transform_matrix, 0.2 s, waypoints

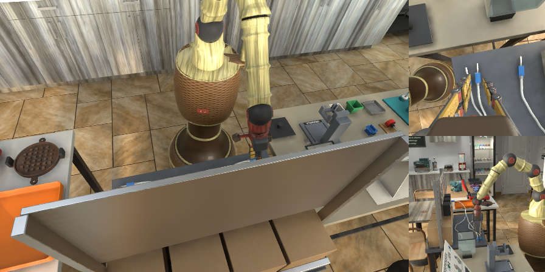R 534 260 56, -3 17 -98, 98 22 1, 32. Base. Camera 1098 70 876, -62 -4 -78, -10 99 4
matrix: -0.214 0.976 -0.033 0.534 0.961 0.217 0.173 0.260 0.176 0.006 -0.984 0.056; gripper: 0.032
base: 0.000 0.000 0.000

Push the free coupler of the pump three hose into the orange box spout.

matrix: -0.213 0.976 -0.033 0.535 0.961 0.216 0.174 0.260 0.177 0.005 -0.984 0.053
